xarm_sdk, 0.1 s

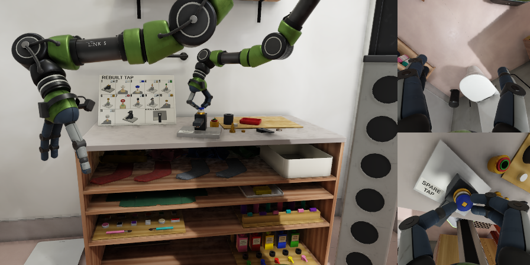R 633 -196 124, -6 -15 -99, -31 -94 16, 22, tips 0 -20 129, 12 19 130, -12 19 130. L 443 593 129, 0 0 -100, -100 0 0, 126, tips 0 75 145, 12 -74 147, -12 -74 147. Base. Camera -142 906 344, 56 -79 -24, -81 -58 1
right.set_servo_cartesian([632.5, -195.7, 124.3, 171.0, 0.7, -18.3])
right.set_gripper_position(146)
right.move_thumb(0.0, -19.7, 128.7)
right.move_index(11.5, 18.9, 130.3)
right.move_middle(-11.5, 19.3, 130.5)
left.set_servo_cartesian([442.7, 593.2, 128.8, 179.9, -0.1, -90.0])
left.set_gripper_position(850)
left.move_thumb(0.0, 75.2, 145.4)
left.move_index(11.5, -74.1, 146.5)
left.move_middle(-11.5, -74.1, 146.5)
base.move(0.0, 0.0, 0.0)

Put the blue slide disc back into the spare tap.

right.set_servo_cartesian([633.4, -195.6, 118.7, 171.0, 0.7, -18.3])
right.set_gripper_position(47)
right.move_thumb(0.0, -17.7, 128.2)
right.move_index(11.5, 15.8, 128.8)
right.move_middle(-11.5, 16.8, 129.5)
left.set_servo_cartesian([442.8, 593.3, 128.7, 179.9, -0.1, -90.0])
base.move(-0.2, 0.1, 0.0)
